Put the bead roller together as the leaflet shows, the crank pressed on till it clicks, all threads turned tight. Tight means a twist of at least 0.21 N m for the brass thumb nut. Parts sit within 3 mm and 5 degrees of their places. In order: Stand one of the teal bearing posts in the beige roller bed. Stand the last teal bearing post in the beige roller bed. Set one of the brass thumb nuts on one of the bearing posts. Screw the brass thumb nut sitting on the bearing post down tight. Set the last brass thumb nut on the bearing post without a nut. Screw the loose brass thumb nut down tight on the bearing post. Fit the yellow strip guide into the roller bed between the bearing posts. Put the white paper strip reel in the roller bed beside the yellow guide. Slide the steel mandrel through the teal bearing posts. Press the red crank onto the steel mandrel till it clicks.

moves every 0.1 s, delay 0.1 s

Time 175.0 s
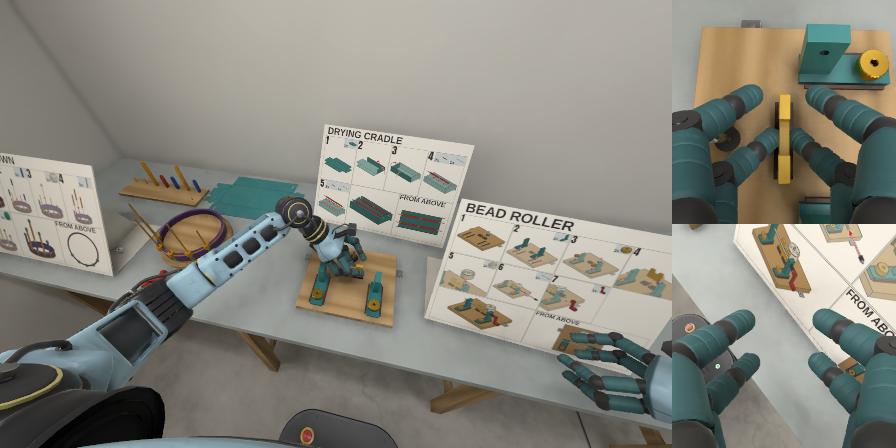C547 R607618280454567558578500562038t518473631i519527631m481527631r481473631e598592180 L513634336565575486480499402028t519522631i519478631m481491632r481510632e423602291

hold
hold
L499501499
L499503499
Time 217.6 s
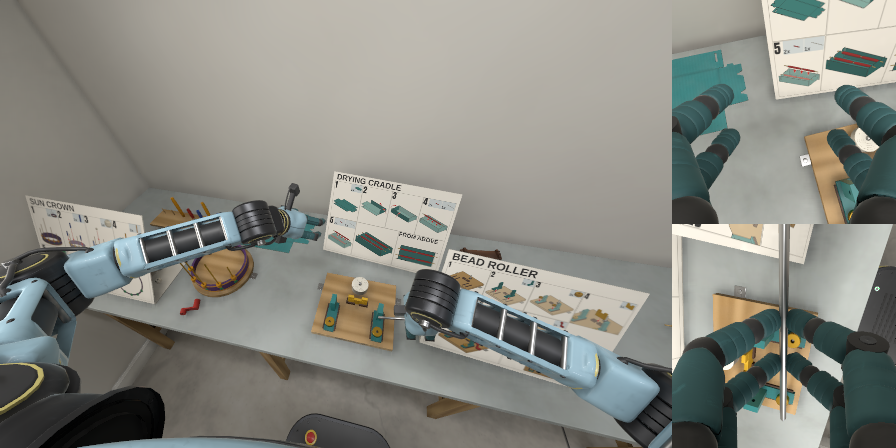C547 R543641307518596523498524403001t519492631i519508630m481507631r481491630e602593261 L480622363531570565590500456068t519542631i519458631m481458631r481542631e397579289

R463521547500490499500
R474520555500490499500
R484521559500491500500
R493525557500492500500
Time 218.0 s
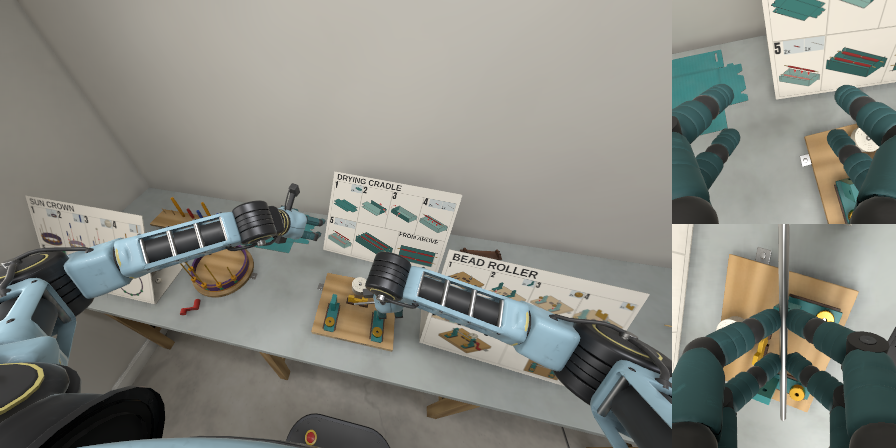C547 R533649324518596523509522403001t519492631i519508630m481507631r481491630e589592272 L481622363531570565590500456068t519542631i519458631m481458631r481542631e397579289

R503529548501493500500
R521529527501496499500
R540525505
R550519488501501499500
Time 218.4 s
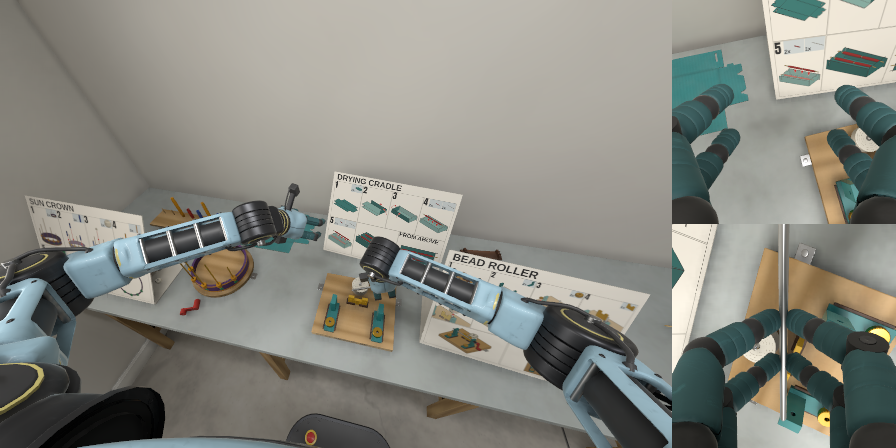C547 R537658335518595524515522404001t519492631i519508630m481507631r481491630e586592273 L481622363532570565590500456068t519542631i519458631m481458631r481542631e398579288

R551514481501502498500
R542509481501502498500
R533506485501502498500
R520503490
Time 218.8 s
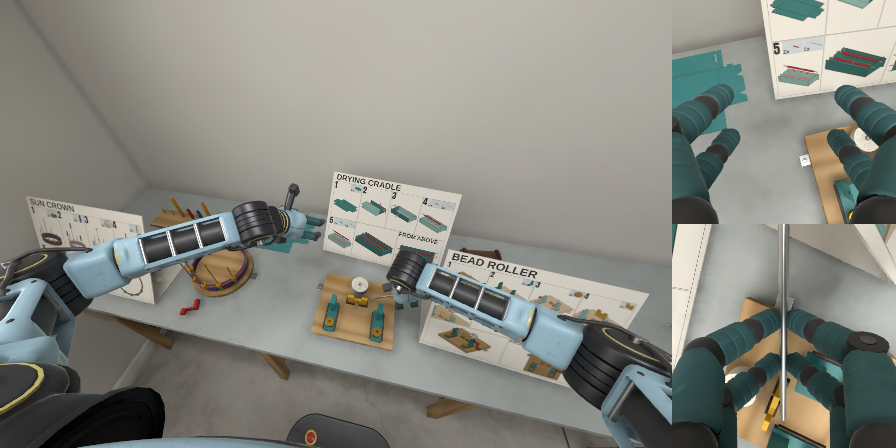C547 R551662330520595525514523404001t519492631i519508630m481507631r481491630e596592267 L480622363531570565590500456068t519542631i519458631m481458631r481542631e397579289

hold
R504500497
hold
hold
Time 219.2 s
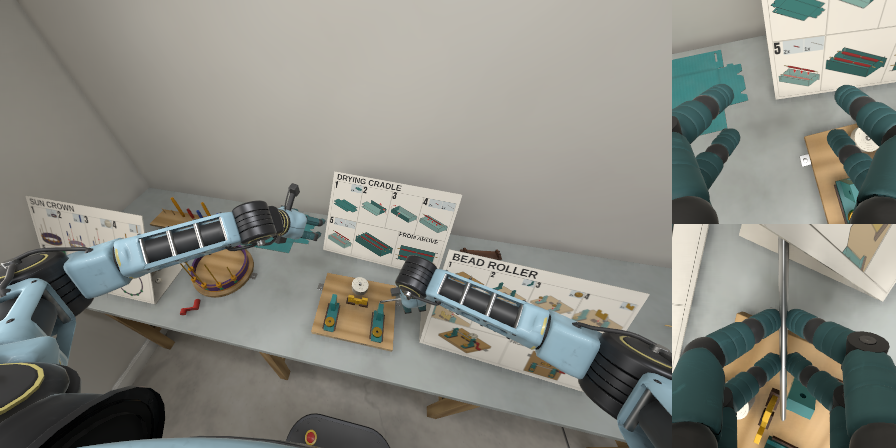C547 R554662329521595525513523404001t519492631i519508630m481507631r481491630e598592265 L480622363532570565590500456068t519542631i519458631m481458631r481542631e397579289

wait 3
R501499499
hold
hold
R506500496500503499500
R511501493499505498500
R512503491499505498500
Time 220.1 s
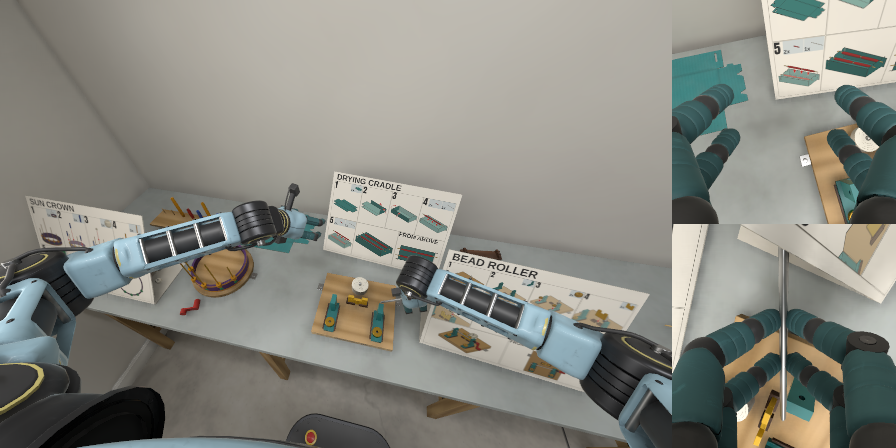C547 R555662328522594524511522403001t519492631i519508630m481507631r481491630e599592265 L480622363532570565590500456068t519542631i519458631m481458631r481542631e397579289

R510505492500504498500
R506508492
R503509492
R501510493500501499500
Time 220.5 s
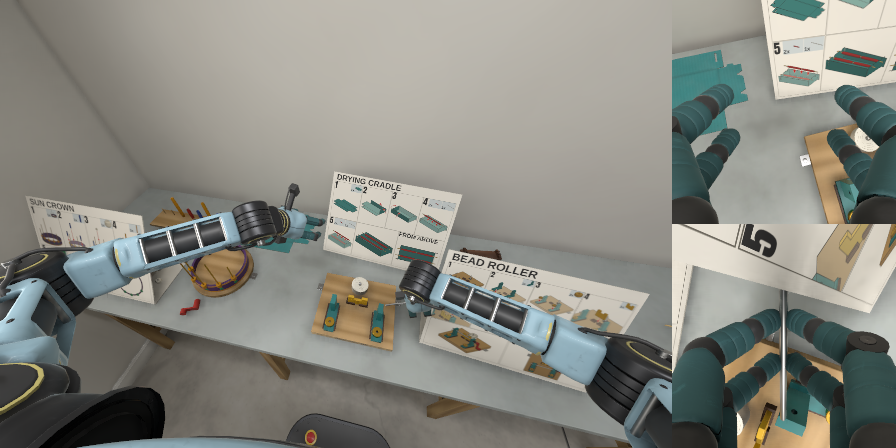C547 R558664326524594523508522403001t519492631i519508630m481507631r481491630e600592263 L480622363531570565590500456068t519542631i519458631m481458631r481542631e397579289

R500510493
R499509494
R499507495t500509496i500486493
hold
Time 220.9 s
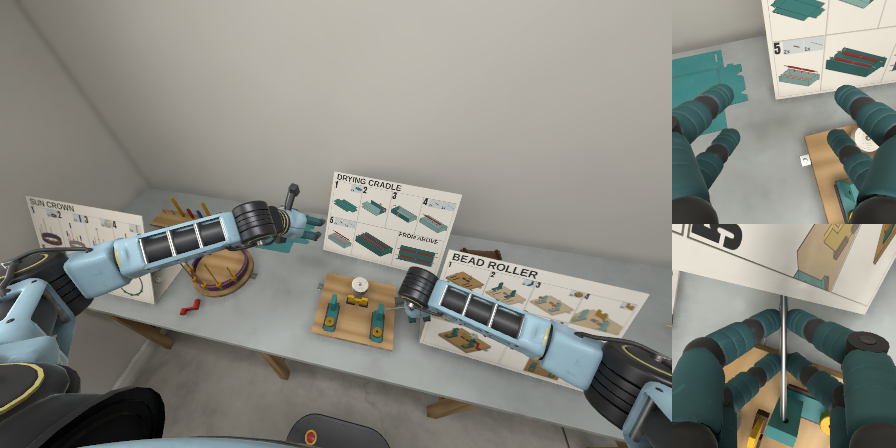C547 R558668324525594523508522403001t519492631i519508630m481507631r481491630e599594263 L480622363531570565590500456068t519542631i519458631m481458631r481542631e397579289

hold
R500500498
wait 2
R498500499
R496499499500501500500
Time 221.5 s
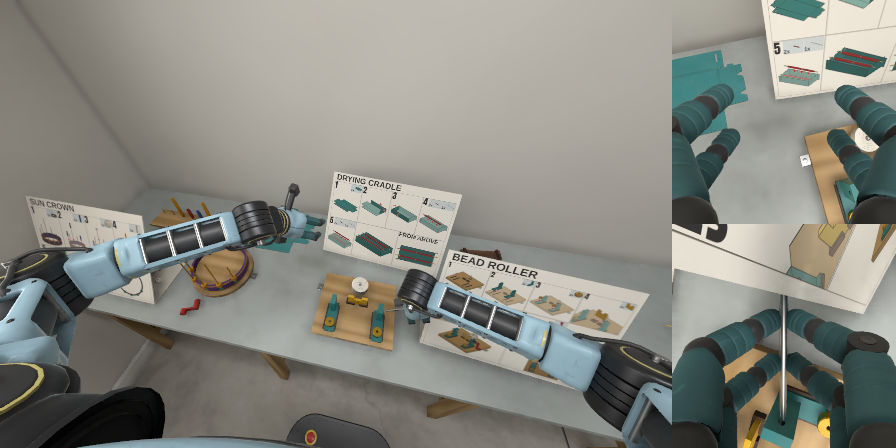C547 R558668324525594523508522403001t519492631i519508630m481507631r481491630e599594263 L480622363532570565590500456068t519542631i519458631m481458631r481542631e397579289

R495499499
R495499499501501499500
R497500499501501499500
R498500499
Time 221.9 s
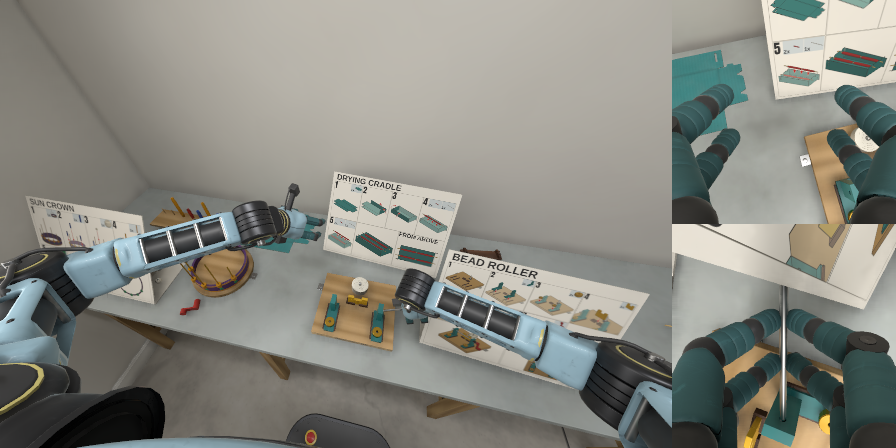C547 R556668324526594523507522403001t519492631i519508630m481507631r481491630e598594263 L480622363531570565590500456068t519542631i519458631m481458631r481542631e397579289

hold
hold
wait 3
R501502497501502504500
R501505495501505508500
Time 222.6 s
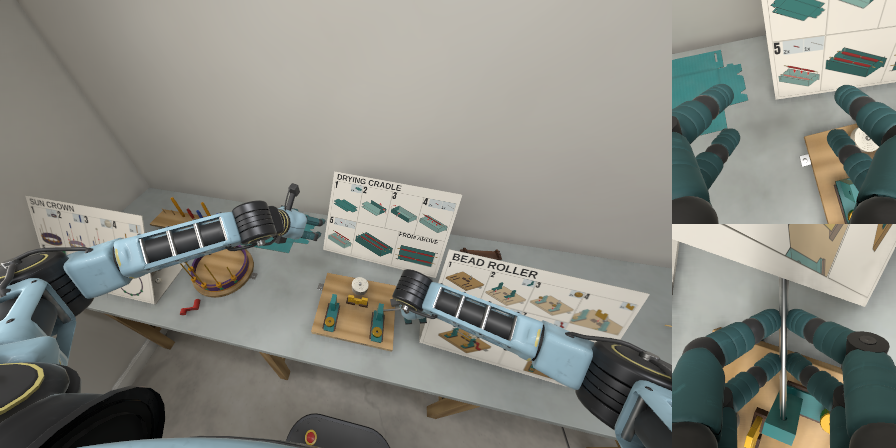C547 R556668324526594523506523403000t519492631i519508630m481507631r481491630e597595263 L480622363531570565590500456068t519542631i519458631m481458631r481542631e397579289

R501507493502507511500
R501507493502507512500
R500508494502507512500
R499508494502507512500
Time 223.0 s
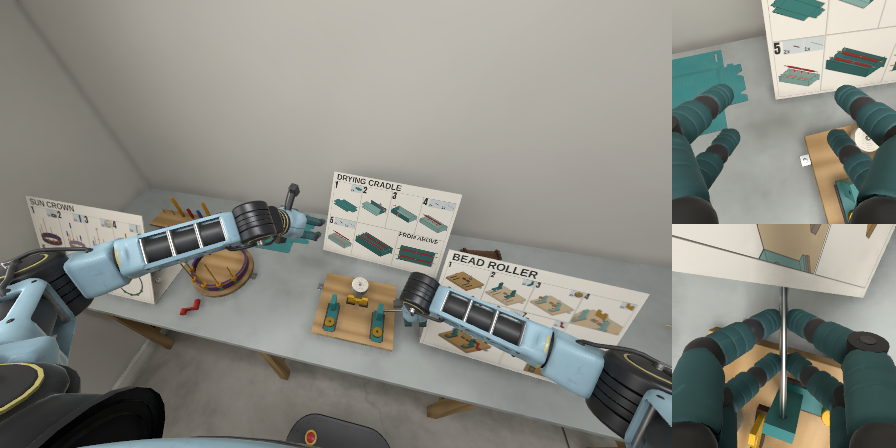C547 R556671322517596524497524403000t519492631i519508630m481507631r481491630e601595259 L480622363532570565590500456068t519542631i519458631m481458631r481542631e397579289

R497507495502507511500
R495506496502506510500
R493504497502504507500
R491502498
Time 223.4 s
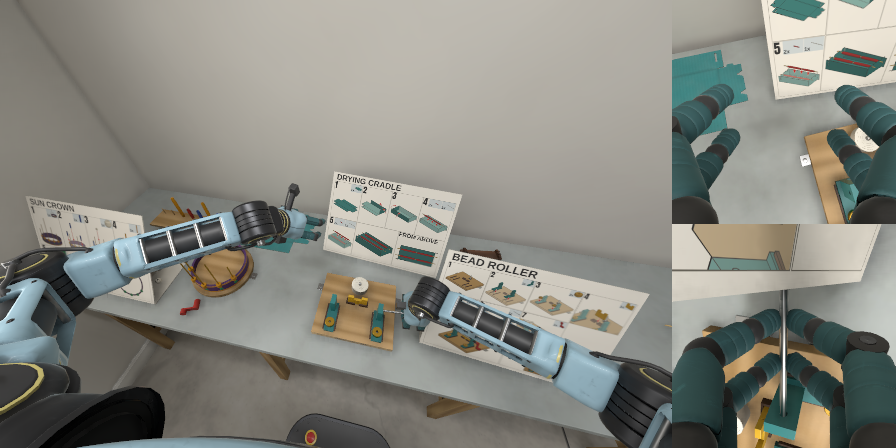C547 R555673321508597524488525404000t519492631i519508630m481507631r481491630e602596256 L480622363532570565590500456068t519542631i519458631m481458631r481542631e397579289

R493500499501501502500
hold
hold
hold
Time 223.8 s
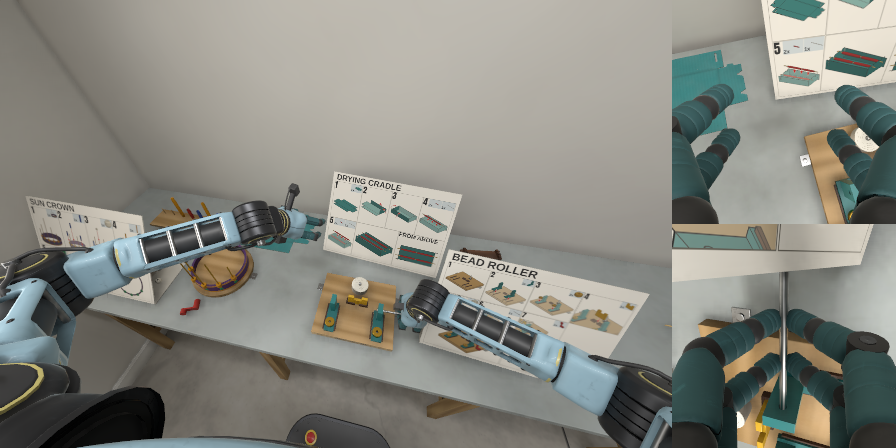C547 R552674321505597525485526405000t519492631i519508630m481507631r481491630e602597256 L480622363531570565590500456068t519542631i519458631m481458631r481542631e397579289

R500500499
hold
R497500500
R492499501
R486499502
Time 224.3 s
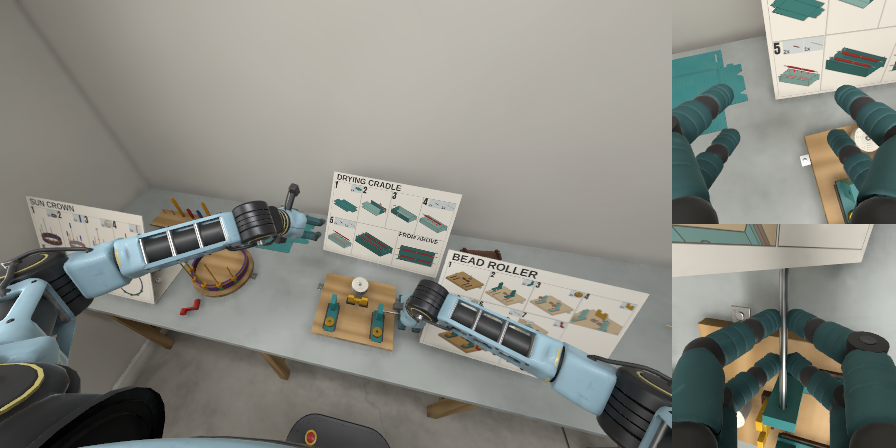C547 R551674321505597525485526405000t519492631i519508630m481507631r481491630e601597256 L480622363531570565590500456068t519542631i519458631m481458631r481542631e397579289

R482499503
R481499502
R484499502
R487499501
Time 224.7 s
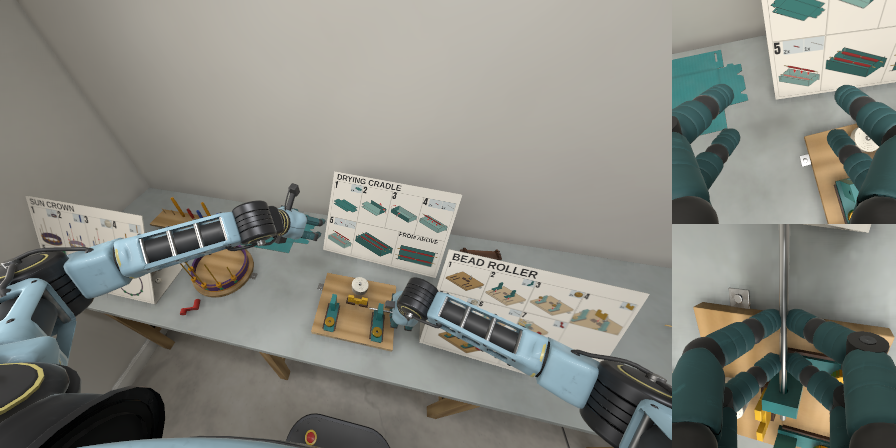C547 R546674322505597525485526405000t519492631i519508630m481507631r481491630e598598258 L480622363531570565590500456068t519542631i519458631m481458631r481542631e397579289

R491499501
R495499500
hold
hold
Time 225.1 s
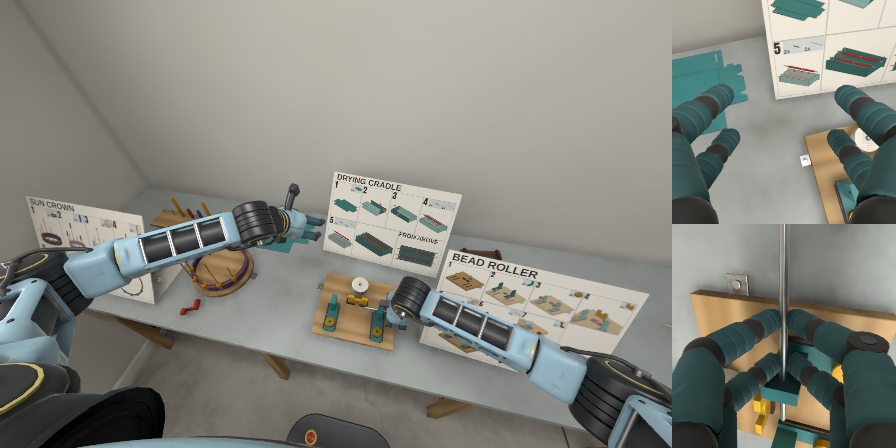C547 R543674323505597525485526405000t519492631i519508630m481507631r481491630e596599260 L480622363531570565590500456068t519542631i519458631m481458631r481542631e397579289

hold
Rm500503500r500497500
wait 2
Rm500503499r500497499
hold
Rm500503499r500497499
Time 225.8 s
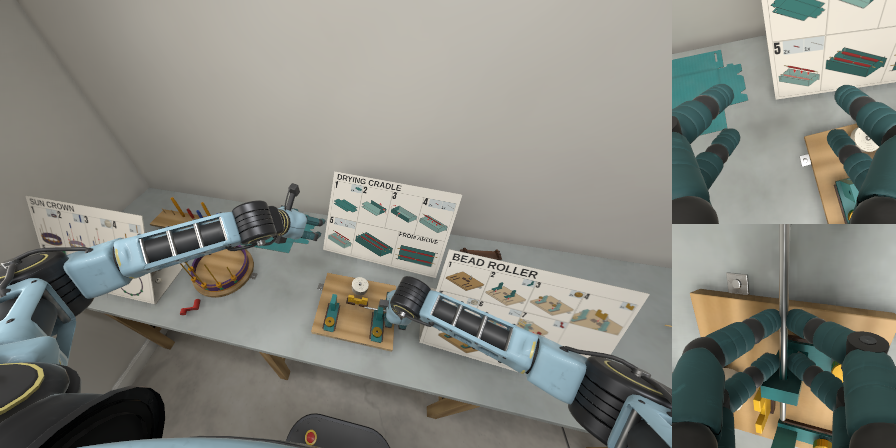C547 R543674323505597525485526405000t519492631i519508630m481511630r481488630e596599260 L480622363531570565590500456068t519542631i519458631m481458631r481542631e397579289

Rm500504500r500496500
hold
hold
Rm500511501r500489501
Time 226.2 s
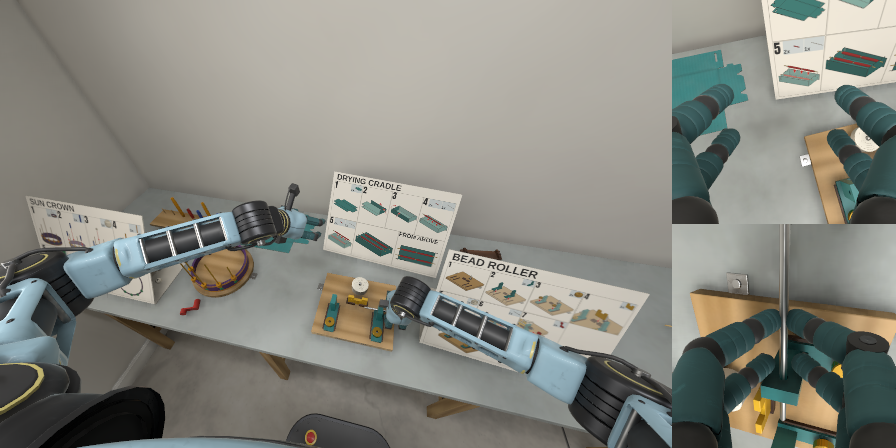C547 R543674323505597525485526405000t519492631i519508630m481515630r481484630e596599260 L480622363531570565590500456068t519542631i519458631m481458631r481542631e397579289

R500499499m500511501r500489501
Rm500511501r500489501
Rm500511500r500489500
Rm500510500
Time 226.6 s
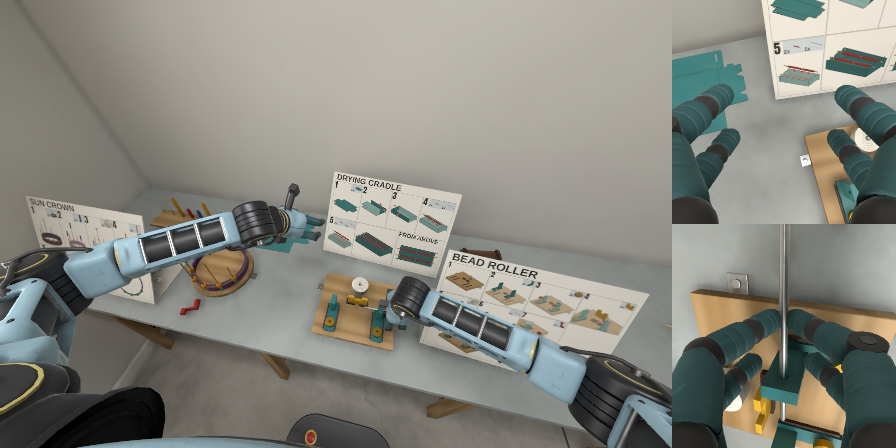C547 R543674323505597525485526405000t519492631i519508630m481526631r481473631e596599260 L480622363532570565590500456068t519542631i519458631m481458631r481542631e397579289

hold
hold
hold
R496499499500499500500
R492499500
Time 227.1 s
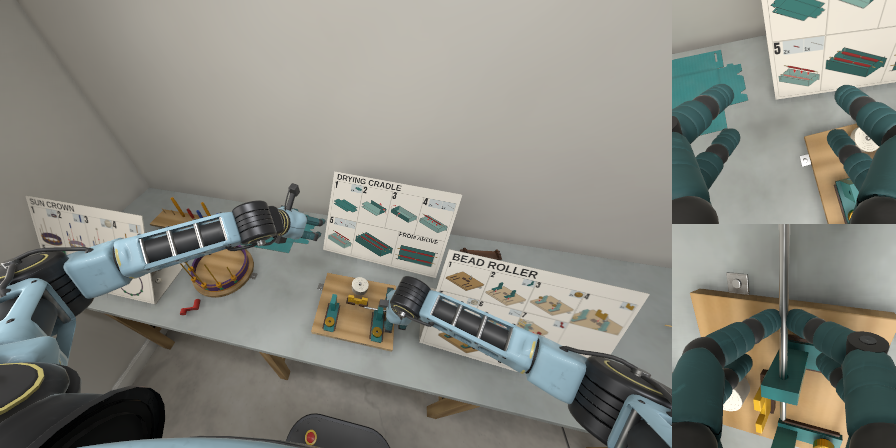C547 R543674323505597525485526405000t519492631i519508630m481533631r481467631e596599260 L480622363532570565590500456068t519542631i519458631m481458631r481542631e397579289

R487499501
R483499502
R483499502500501500500
R483499502
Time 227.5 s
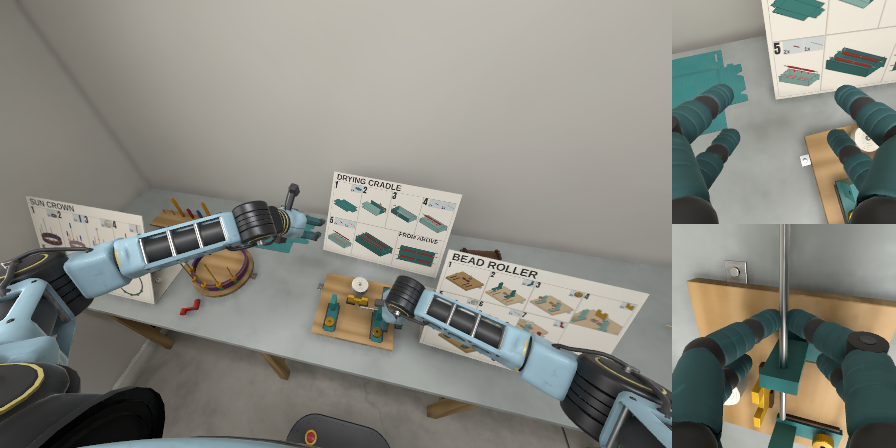C547 R539674323505597525485526404000t519492631i519508630m481533631r481467631e592600262 L480622363531570565590500456068t519542631i519458631m481458631r481542631e397579289

R487499501500502499500
R490498500500503498500
R493499500500503498500
R495499500500503499500
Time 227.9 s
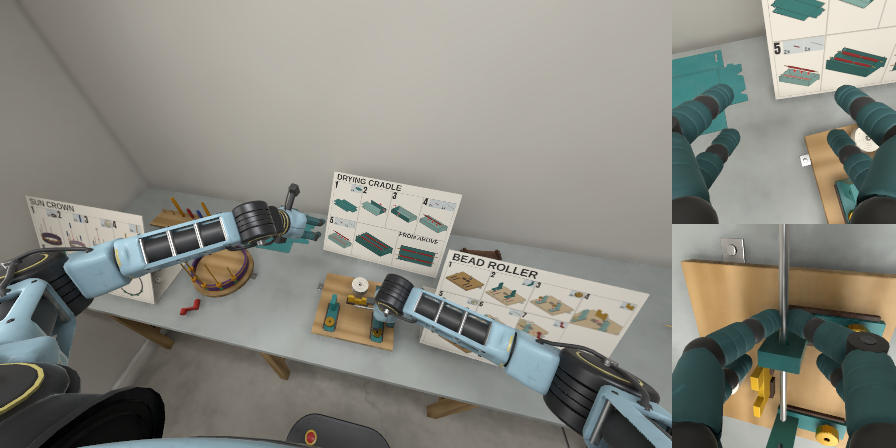C547 R535673324506597525483526405000t519492631i519508630m481533631r481467631e588601263 L481622363531570565590500456068t519542631i519458631m481458631r481542631e397579289

hold
hold
hold
hold
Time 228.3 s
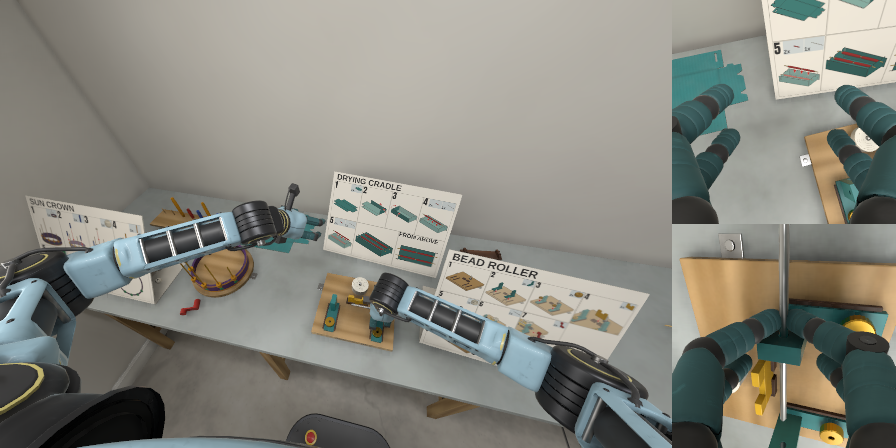C547 R534673324507597525481526405000t519492631i519508630m481533631r481467631e587601264 L480622363532570565590500456068t519542631i519458631m481458631r481542631e397579289

Rt500486500i500507499
Rt500489498i500506499
Rt500491496i500506499
Rt500486499i500508500
Rt500489501i500510501r500499500
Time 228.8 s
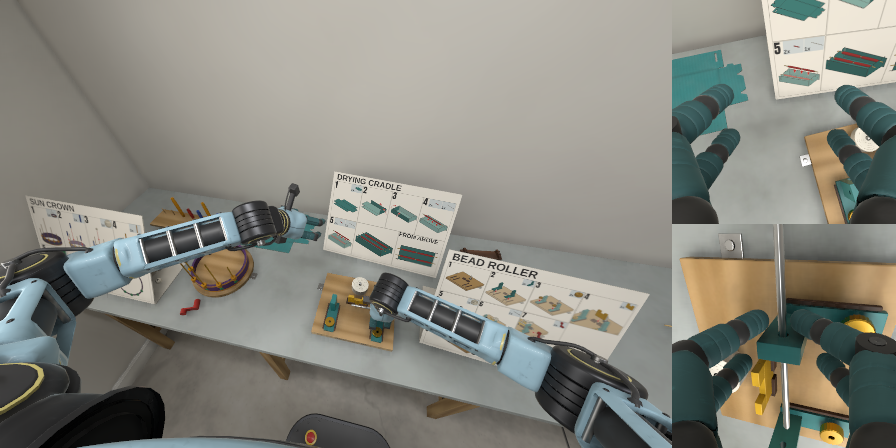C547 R534673324507597525481526405016t519481628i519514629m481533631r481467631e588601264 L480622363532570565590500456068t519542631i519458631m481458631r481542631e397579289

Rt500492503i500512501
Ri500511501
Ri500508501
Rm500501500
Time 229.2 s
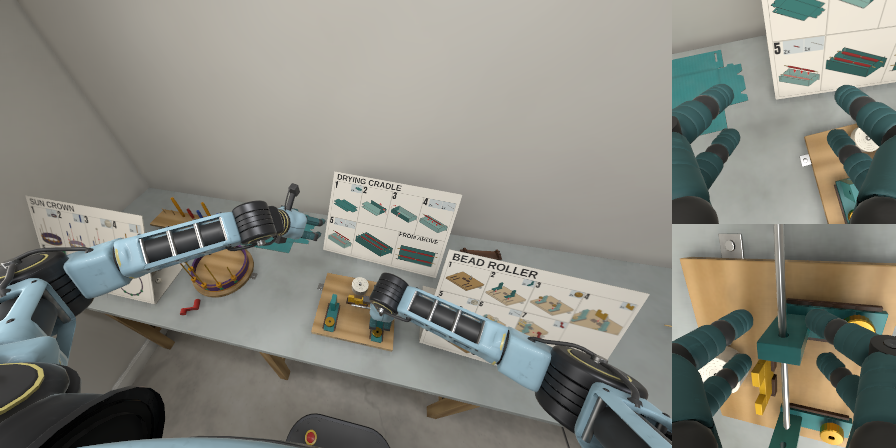C547 R534673324507597525481526405037t519472631i519525630m481533631r481466630e588601264 L480622363532570565590500456068t519542631i519458631m481458631r481542631e397579289

hold
hold
R508500498500500501500
R516501497501499503500
R526501495501499505500
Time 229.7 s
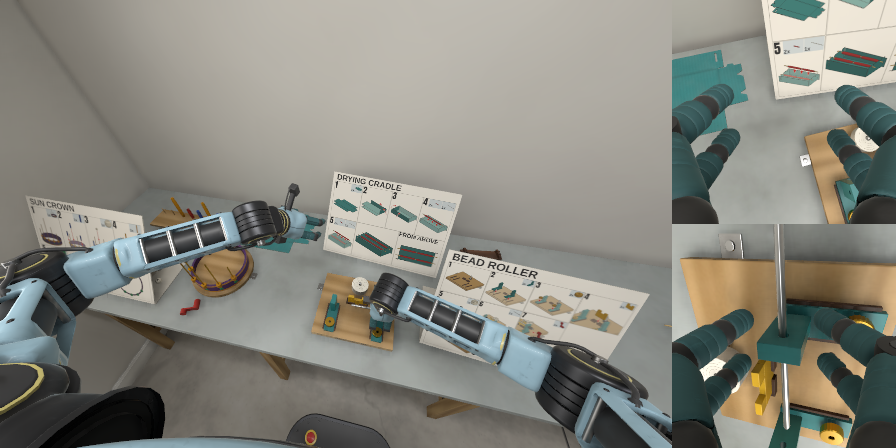C547 R535673324507597525481525405040t519472631i519528631m481534631r481466630e589601263 L481622363532570565590500456068t519542631i519458631m481458631r481542631e397579289

R533502494502499508500
R538502494502499509500
R538502494502499509500
R533502495501499507500
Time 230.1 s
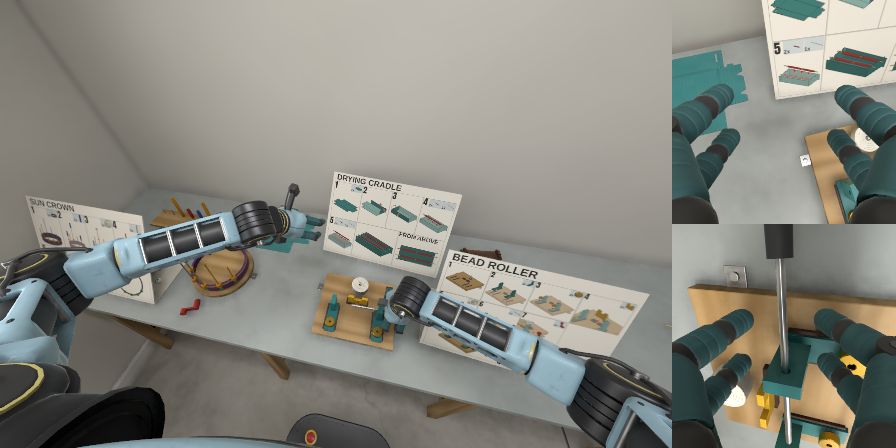C547 R545674323499596526480526405040t519472631i519528631m481534631r481466630e600599256 L480622363532570565590500456068t519542631i519458631m481458631r481542631e397579289

R526501496501499505500
R518501497501499504500
R511501497
R506500498
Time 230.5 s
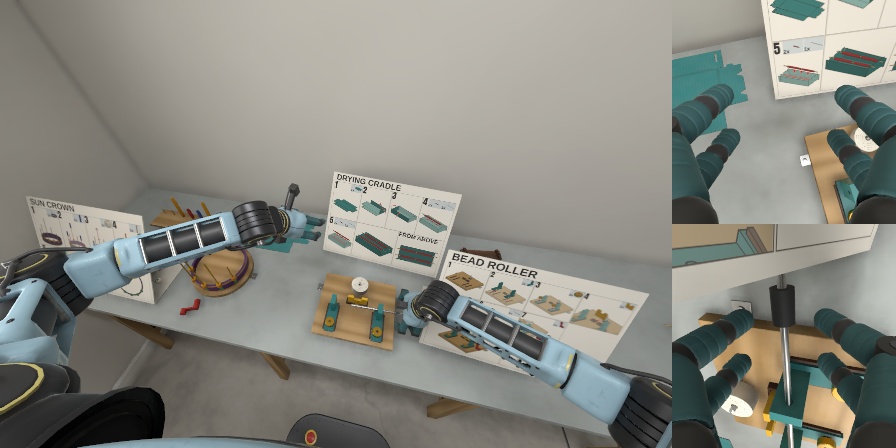C547 R552675322493596527480526405040t519472631i519528631m481534631r481466630e604597253 L480622363532570565590500456068t519542631i519458631m481458631r481542631e397579289

hold
hold
hold
Rt500508500i500491500
Rt500514500i500493501
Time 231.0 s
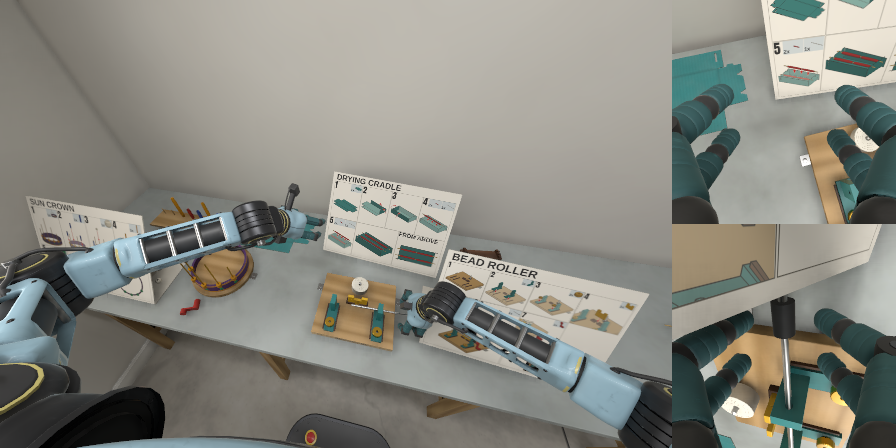C547 R554675322492596528480526405040t519472631i519528631m481534631r481466630e605597251 L480622363531570565590500456068t519542631i519458631m481458631r481542631e397579289

Rt500515500i500493501
Rt500511500i500492501
Ri500491500
Ri500490499
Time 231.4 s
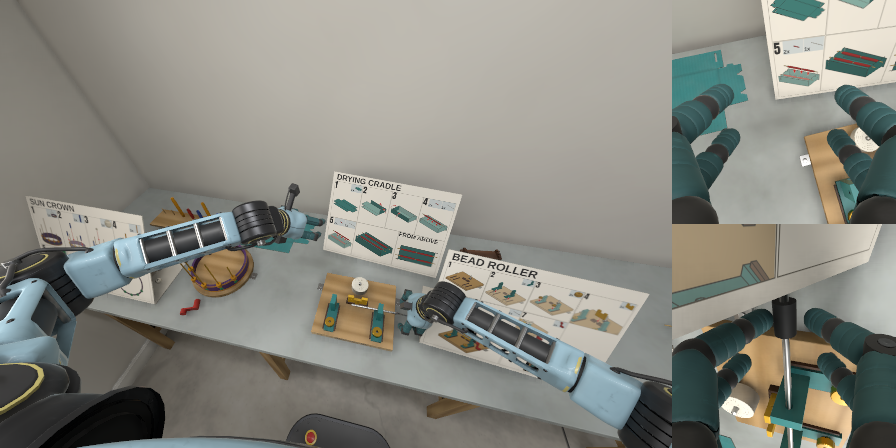C547 R554675322492596528480526405018t519486631i519521632m481534631r481466630e605597251 L480622363531570565590500456068t519542631i519458631m481458631r481542631e397579289

Rt500502500i500491499
Rt500503499i500489497
Rt500505498
Rt500507498
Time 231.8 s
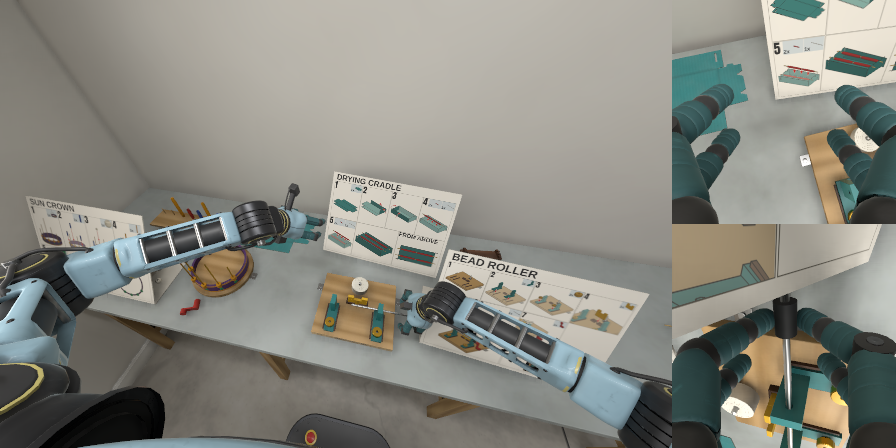C547 R554675322492596528480526405012t519487632i519515632m481534631r481466630e605597252 L480622363531570565590500456068t519542631i519458631m481458631r481542631e397579289

Rt500509497
Rt500511496
Rt500512496
hold
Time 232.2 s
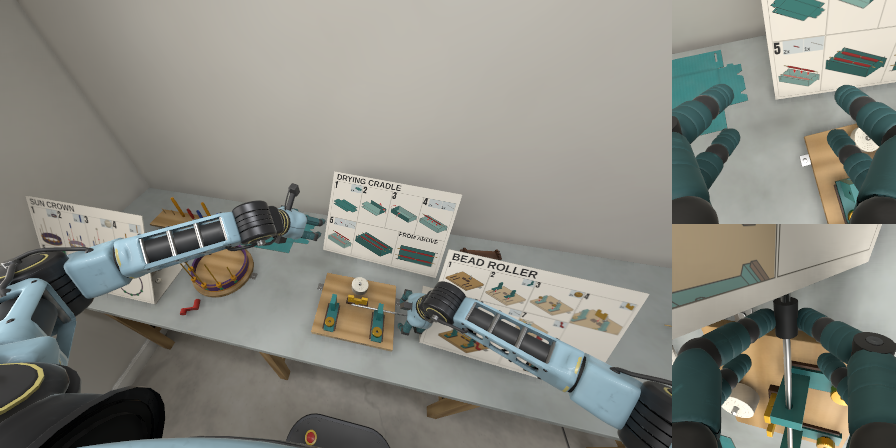C547 R554675322492596528480526405011t519489631i519516633m481534631r481466630e605597251 L480622363531570565590500456068t519542631i519458631m481458631r481542631e397579289

R498498499500501500500
R495497498
R491495498500502500500
R486494499500502500500
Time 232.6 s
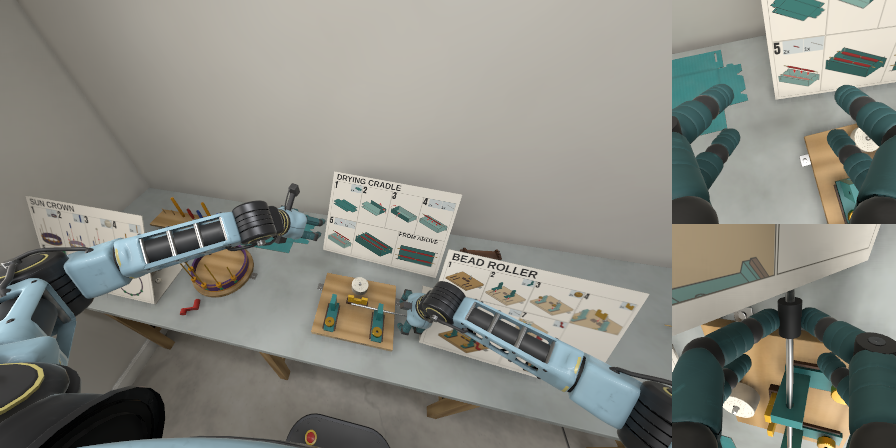C547 R553674321492596528479526406011t519491631i519518633m481534631r481466630e605597252 L480622363531570565590500456068t519542631i519458631m481458631r481542631e397579289

R484494500500503499500
R482495501
R483497501500502498500
R485498502500501498500
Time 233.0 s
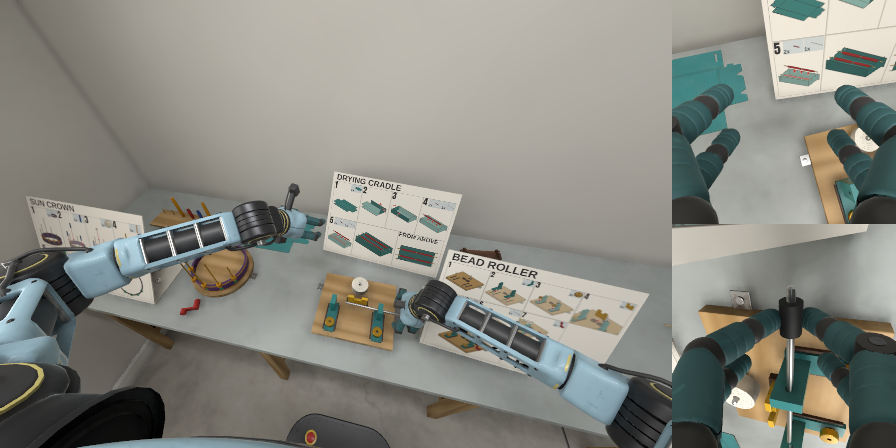C547 R548673322494596528477526406011t519491631i519518633m481534631r481466630e602598254 L480622363531570565590500456068t519542631i519458631m481458631r481542631e397579289

R489499501500501498500
Re495500508
hold
hold
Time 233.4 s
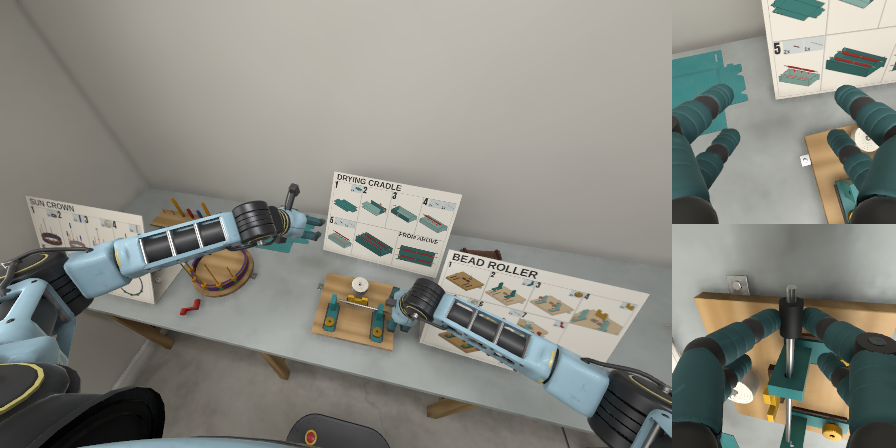C547 R544672322496596528476526406011t519491631i519518633m481534631r481466630e600599256 L481622363531570565590500456068t519542631i519458631m481458631r481542631e397579289

hold
hold
R500499500500499499500
R499499501500497499500
R498499501500496499500
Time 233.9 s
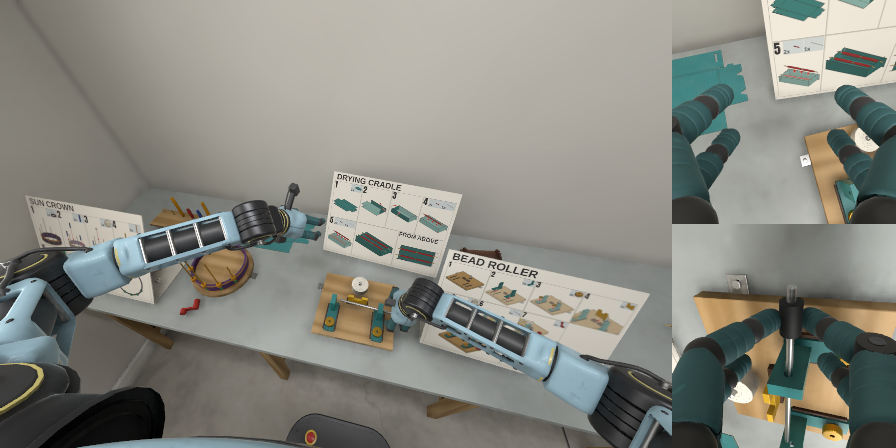C547 R544672322496596528477526406011t519491631i519518633m481534631r481466630e600598257 L480622363531570565590500456068t519542631i519458631m481458631r481542631e397579289

R497499501500496499500
hold
hold
hold
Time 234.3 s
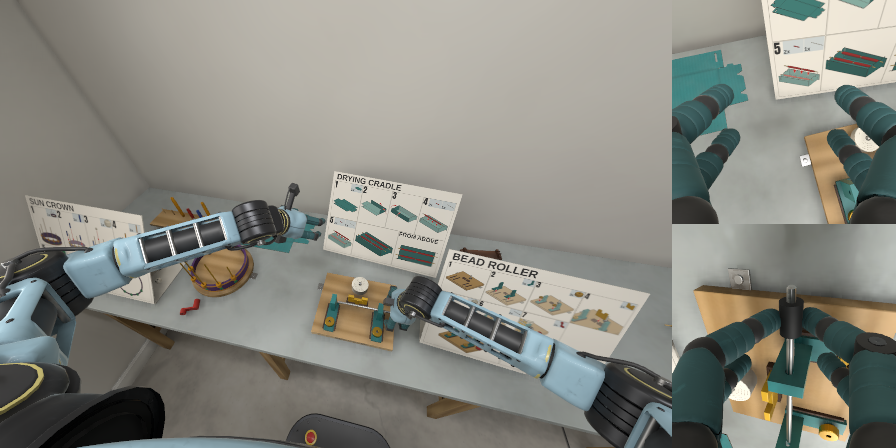C547 R544672323496596527481526405011t519491631i519518633m481534631r481466630e599598257 L480622363531570565590500456068t519542631i519458631m481458631r481542631e397579289

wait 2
R499500499500501501500
R498500499
R496500499
R496499500
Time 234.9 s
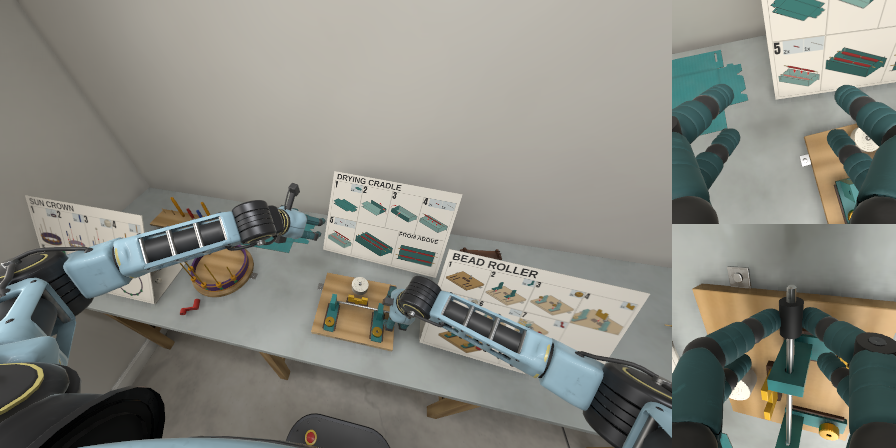C547 R543672323496596527480526406011t519491631i519518633m481534631r481466630e599598257 L480622363531570565590500456068t519542631i519458631m481458631r481542631e397579289

R495499500
R495499500
R496500500
R497500500
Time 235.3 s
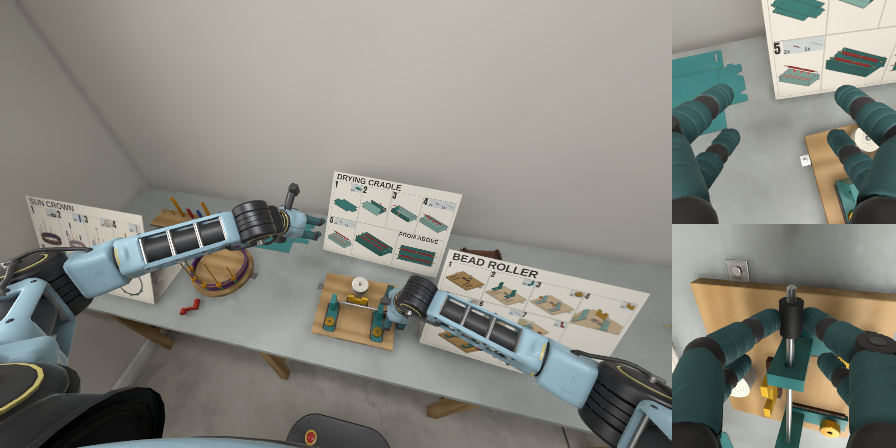C547 R541672323496596527480526406011t519491631i519518633m481534631r481466630e598599258 L480622363531570565590500456068t519542631i519458631m481458631r481542631e397579289

hold
R499499499
hold
hold
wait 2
